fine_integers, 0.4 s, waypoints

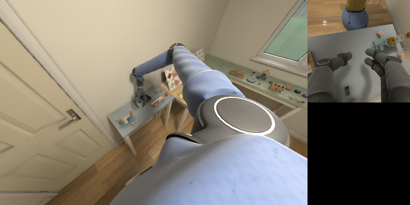R 713 -430 89, -38 39 -84, 37 89 25, 36, tips 0 -30 176, 15 28 178, -15 28 178. Base. Head -43 49. Camera 116 -62 935, 48 -45 -76, -68 -73 0
71289,-43007,8936,-4260,-26063,-4712,3567,0,-2985,17640,1517,2819,17794,-1517,2845,17830,0,0,0,-7544,8519

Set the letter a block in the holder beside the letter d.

74478,-31070,8913,1415,-27351,-2399,3560,0,-2941,17676,1517,2759,17817,-1517,2833,17833,-1,5,0,-7531,8514
